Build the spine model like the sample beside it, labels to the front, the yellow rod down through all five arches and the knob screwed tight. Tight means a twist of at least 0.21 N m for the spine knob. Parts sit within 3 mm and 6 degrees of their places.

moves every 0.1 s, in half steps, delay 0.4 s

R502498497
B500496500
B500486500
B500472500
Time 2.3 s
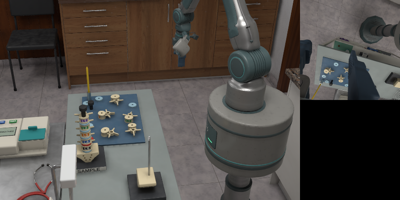C532 R543735701500600499514499401090e574595650

R502500507 B500460500
B500451500
B500446500
B500445500
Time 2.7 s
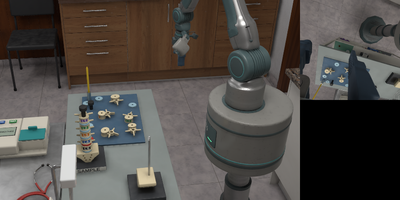C532 R543735704500600499514499401090e573596653

B500448500
B500455500
B500465500
B500478500
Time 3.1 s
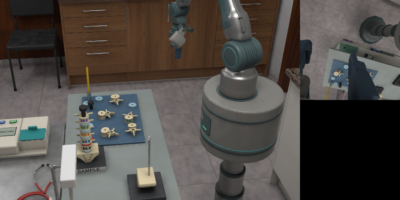C532 R540735727500600499514499401090e570596673

B500491500
hold
hold
hold
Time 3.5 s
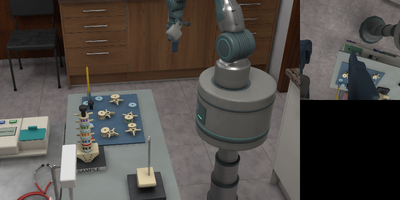C532 R537735745500600499514499401090e568595692

hold
hold
hold
hold
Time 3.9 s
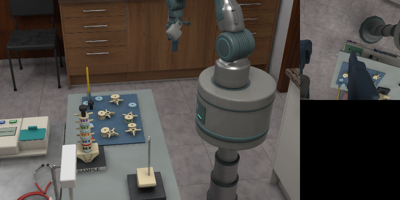C532 R537735744500600499514499401090e567595694

hold
hold
hold
Re501506498
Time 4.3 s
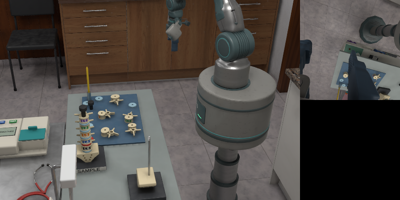C532 R537735745500600499514499401090e567595695

hold
Re505510494
Re506512492
R504496498e507512490
Re507512490
Re506514489
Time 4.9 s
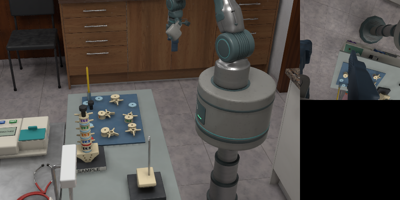C532 R537735745500600499514499401090e567596694

Re507516488
Re507518488
Re508520486
Re509522484
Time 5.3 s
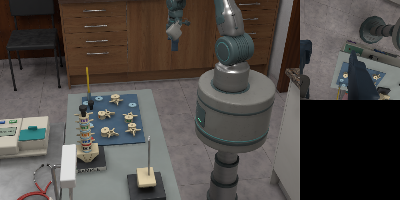C532 R537735745500600499514499401090e569598691

Re509524484
Re510526483
Re510526483
R502496497e510528483
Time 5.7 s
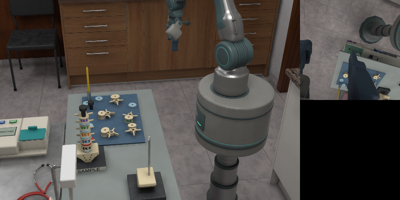C532 R537735745500600499514499401090e571602688

Re512530481
Re510532483
Re510532483
Re509532484
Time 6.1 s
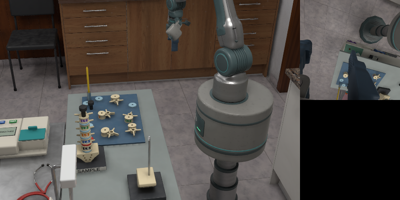C532 R537735745500600499514499401090e573607684

Re509532484
Re509532484
Re508534486
Re508534486
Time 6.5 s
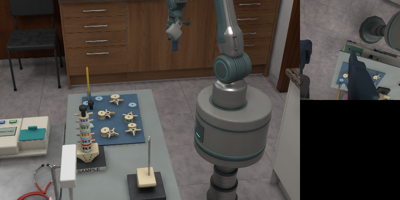C532 R537735745500600499514499401090e576614679

R504498498e508534486
Re508536486
Re507538488
Re507538488
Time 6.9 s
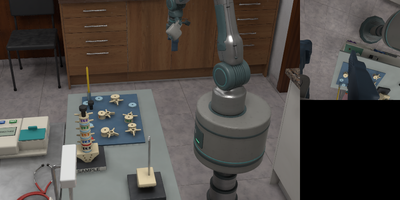C532 R537735745500600499514499401090e578620675

Re507538488
Re506538489
Re504538491
Re504538491
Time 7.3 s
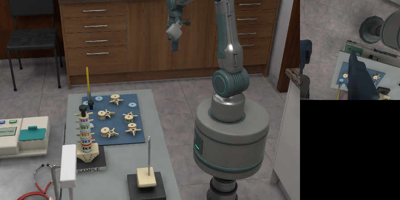C532 R537735745500600499514499401090e580628672

Re504538491
Re504538491
Re503538492
Re505538494
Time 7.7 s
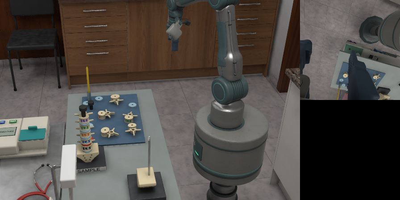C532 R537735745500600499514499401090e582636669

Re504538495
R502498497e504538495
Re504538495
Re502540497
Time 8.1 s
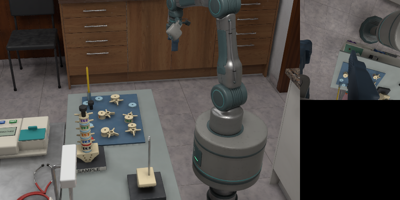C532 R537735745500600499514499401090e583645667

Re502540497
R504500498e501540498
Re501540498
Re500536500
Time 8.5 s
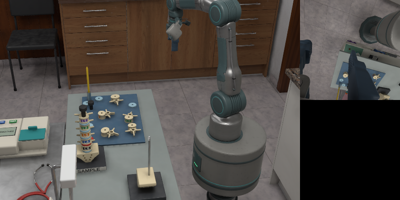C532 R537735745500600499514499401090e584653665

Re500530500
Re499524502
Re499522502
Re499520502
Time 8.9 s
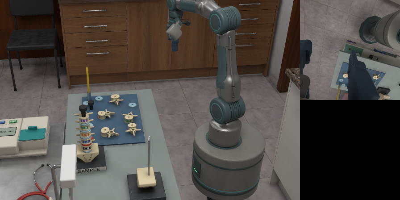C532 R537735745500600499514499401090e585662664

Re499518502
Re499516502
hold
Re499510502
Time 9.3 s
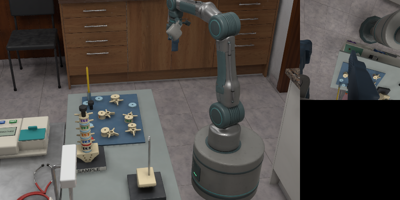C532 R537735745500600499515499401090e585667664

hold
hold
hold
hold
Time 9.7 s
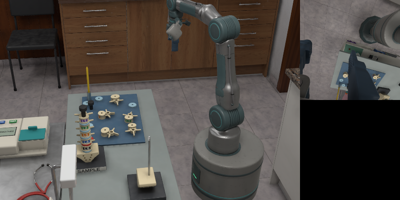C532 R537735745500600499515499401090e585670664

R488506486499502502463
R472512471499502504500
R450518453498500509500
R434524438497500510500
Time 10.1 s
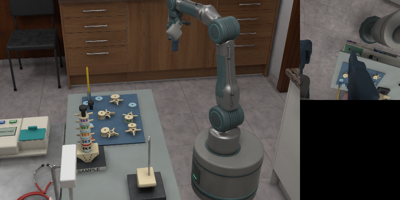C532 R537735745500600499515499401090e585671664

R424530431496500512500
R421532428495500514500
R421532428495500516500
R420530427495500516500
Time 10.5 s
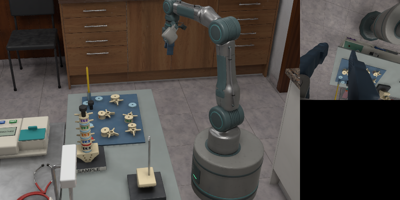C532 R529738738496600498514498401053e585671662

R420530427495500514500
R420532427495500514500
R420532427495500516500
R420530427495500516500
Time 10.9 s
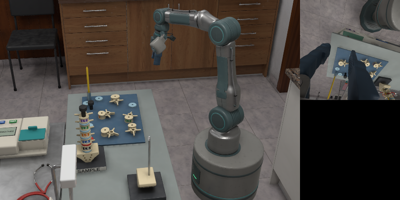C532 R511746723487599495514497401053e585670658

R420530427494502515500
R418530429494502515500
R418530429495500516500
R420530427496500515500
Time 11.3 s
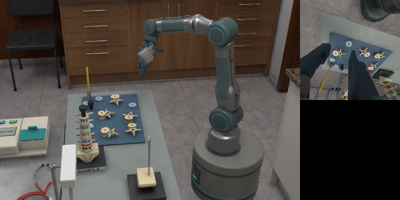C532 R493753707478597492514495401053e582671656

R420530427495500514500
R420530427494500515500
R418530426495502516500
R420528427495502516500
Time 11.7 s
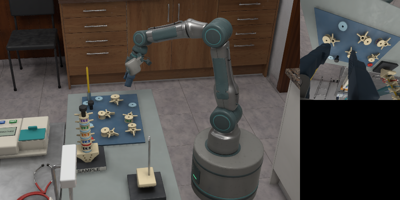C532 R475760692469594489513493401053e577671657

R418530429495500516500
R418530429495500514500
R418530429495502514500
R424534431496502515500
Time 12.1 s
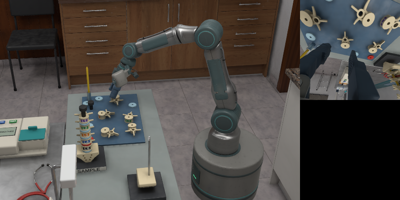C532 R457768676460591487513492401053e568673656

R439536444498500513500
R454538458497500510500
R471538476497500508500
R485534486
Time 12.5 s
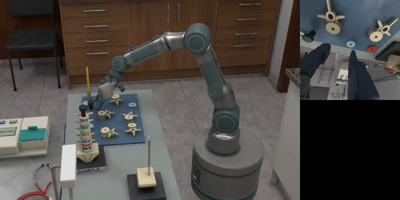C532 R439775661452586485513490401053e557677655

R496520495
hold
hold
hold
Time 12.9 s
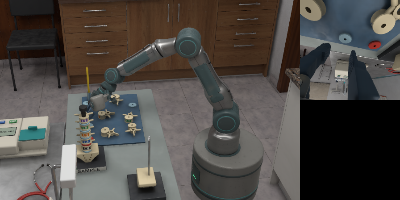C532 R430784653447583484513489401053e547681653

R500498500
hold
R501508498
R503524500
R501534498
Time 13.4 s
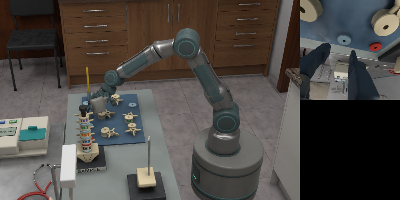C532 R430786653446583484513489401053e546682653

R501536498499500502500
R503528500
R503518502
R502508501
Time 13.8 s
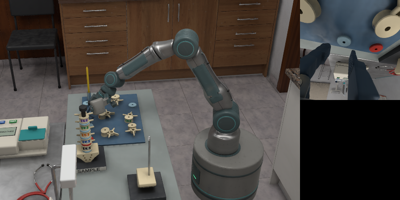C532 R430789653446583483513489401053e544683653

hold
R501502498
hold
R501502498500500500482
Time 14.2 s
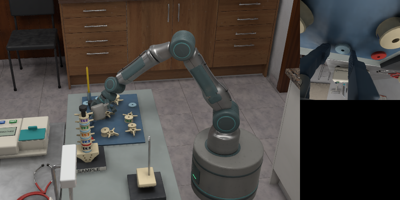C532 R430795653446582483513488402053e541685654

hold
hold
hold
hold
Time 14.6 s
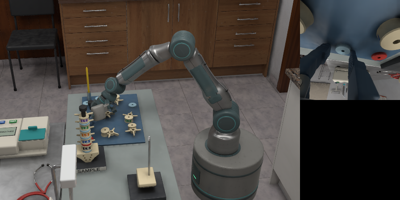C532 R430796653446582484513489401053e541685654

R502502494497500500492
hold
hold
R502502494497500498500
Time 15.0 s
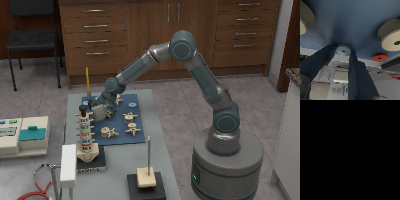C532 R430796654445582485513490401040e541685654

hold
R504494495
R505478494
R510458487499496502500
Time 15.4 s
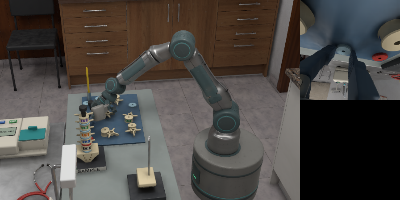C532 R430796654445582485513490401040e541685654

R523442472500492500500
R536436455500490500500
R546438439500486500500
R555444426500480500500
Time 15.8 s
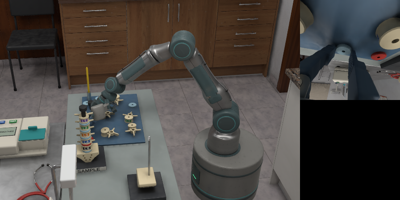C532 R430794653446582483513489401040e542685654

R558448423500480500500
R559448422500480500500
R559448422500480497500
R558448423498480499500
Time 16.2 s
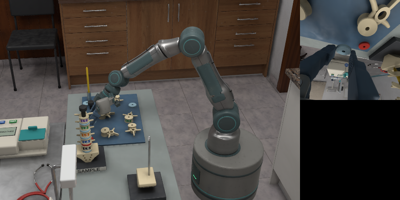C532 R436782644447582479520489403040e552679650

R559450424498478499500
R560450423498478499500
R560448423500480500500
R560448423500480500500
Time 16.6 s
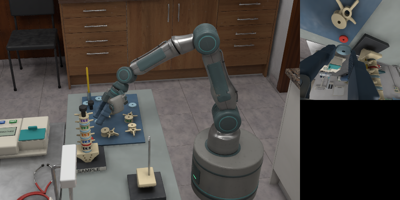C532 R449770627450582472534489407040e566674646

R559448424498480499500
R558448423498480499500
R558448423498480499500
R559448424498480499500
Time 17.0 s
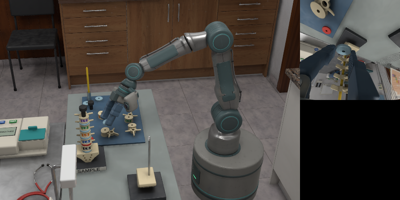C532 R461760610455582465548490413040e578671644

R559448424498478499500
R560448423498478499500
R559448424498480499500
R559446424498480499500
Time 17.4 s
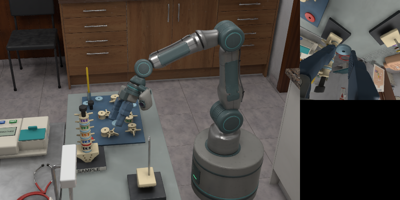C532 R474749593461582459560489421040e588670645

R559446424498480499500
R559448424498480499500
R559448424497480500500
R556452429497480500500
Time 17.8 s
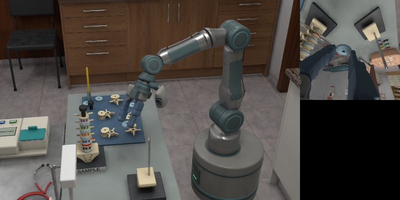C532 R487738577468583454572489431040e593669646

R548462439498482499500
R538478453498486499500
R524500468498492499500
R515510484500496500500
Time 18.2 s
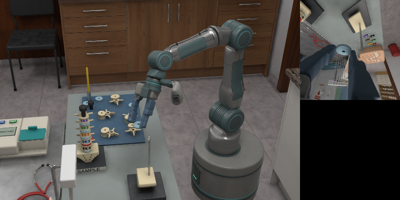C532 R499727560475583450581489442040e594669646

R506508495
hold
hold
hold
